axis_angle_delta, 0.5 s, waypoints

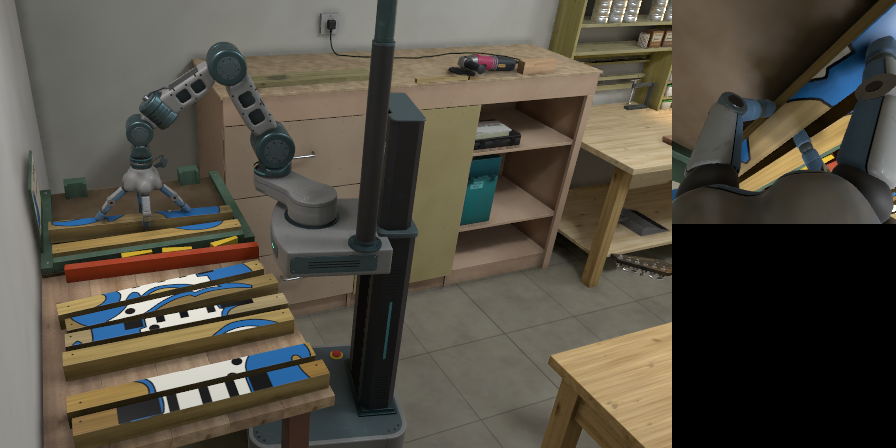R 529 -75 892, 4 1 -100, -23 97 0, 38, tips 0 -28 156, 119 0 142, 0 29 157, -120 0 141. Base. Camera 286 1529 1770, -17 -86 -49, -99 16 6

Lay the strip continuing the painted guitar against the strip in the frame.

position: -0.9 0.2 0.1; rotation: 0.30 0.65 0.70 0.5; gripper: 2.3; thumb: 0.0 2.4 -1.3; index: -0.5 0.0 0.4; middle: 0.0 -3.9 -2.4; ring: 0.6 0.0 0.4
base: 0.0 0.0 0.0
